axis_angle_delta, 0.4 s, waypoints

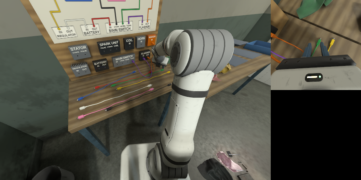R 662 -118 870, 50 -37 -79, -60 -80 0, 31. Base. Camera 5 144 1255, 71 -5 -70, -7 -100 0

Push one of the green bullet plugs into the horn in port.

position: 0.4 -1.0 -1.9; rotation: -0.01 -0.04 1.00 1.1
base: 0.0 0.0 0.0
